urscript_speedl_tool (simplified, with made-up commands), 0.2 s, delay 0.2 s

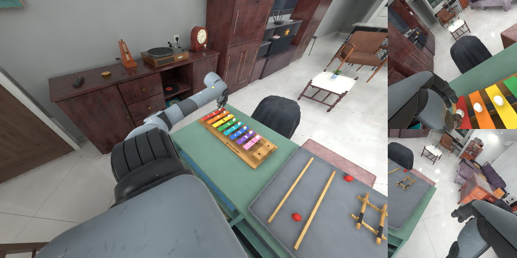R 488 211 -389, 0 100 0, 88 0 47, 96, tips 17 -13 122, 29 106 123, 6 107 125, -18 107 121. L 176 495 691, 0 100 -1, -66 -1 -76, 20, tips 17 -28 123, 25 -65 125, 6 -65 124, -13 -40 67. Base. Head 62 46. Camera 576, 0 72 70, 100 0 0

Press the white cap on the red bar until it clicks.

right: speedl(in_tool([0.000, 0.000, 0.000, 0.00, 0.00, 0.00]), a=5)
right: rq_move(0)
right: set_thumb([0.000, 0.000, 0.000])
right: set_index([0.000, 0.000, 0.000])
right: set_middle([0.000, 0.000, 0.000])
right: set_ring([0.000, 0.000, 0.000])
left: speedl(in_tool([-0.004, 0.003, 0.000, 0.00, 0.00, 0.00]), a=5)
left: rq_move(229)
left: set_thumb([0.000, 0.000, 0.000])
left: set_index([0.000, 0.000, 0.000])
left: set_middle([0.000, 0.006, 0.000])
left: set_ring([0.000, 0.000, 0.000])
set_base([0.000, 0.000, 0.00])
set_head([0.00, 0.00])
